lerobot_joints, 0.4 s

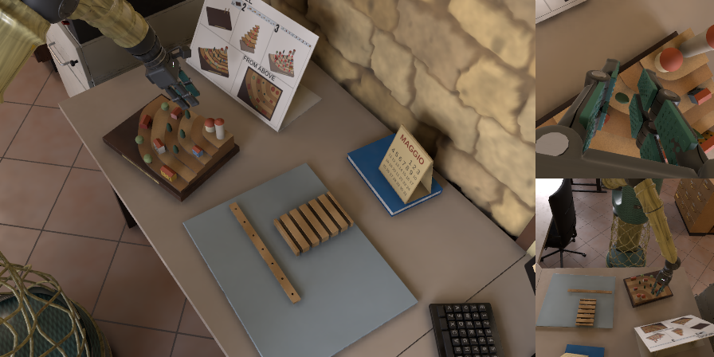R joints 123 -14 32 91 -71 -43 116, 783 133 141, 37 -22 -90, -50 -87 1, 24. Torso joints 649. Base. Camera 427 -886 1217, 30 51 -81, 86 -51 0
{"j1.pos": 122.7, "j2.pos": -14.5, "j3.pos": 32.1, "j4.pos": 90.6, "j5.pos": -71.2, "j6.pos": -43.4, "j7.pos": 116.1, "grip.pos": 21, "t1.pos": 649.3, "forward.pos": 0.0, "left.pos": 0.0, "turn_left.pos": 0.0}

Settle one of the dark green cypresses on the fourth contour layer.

{"j1.pos": 123.0, "j2.pos": -13.4, "j3.pos": 32.2, "j4.pos": 92.5, "j5.pos": -74.7, "j6.pos": -41.1, "j7.pos": 120.0, "grip.pos": 21, "t1.pos": 648.9, "forward.pos": 0.0, "left.pos": 0.0, "turn_left.pos": 0.0}
